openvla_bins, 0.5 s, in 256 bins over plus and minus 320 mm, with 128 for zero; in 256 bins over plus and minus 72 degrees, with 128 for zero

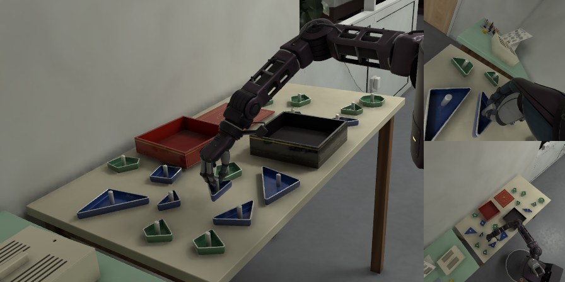R 12 98 1259, 3 92 38, -85 22 -47, 6, tips 12 31 105, 20 50 106, 5 49 105, -8 33 52, -18 33 47. Base. Camera 673, -8 -91 -40

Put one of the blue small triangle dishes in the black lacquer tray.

147 130 106 124 79 107 0 128 128 128 128 128 128 128 128 128 128 128 127 128 128 128 128 128 128
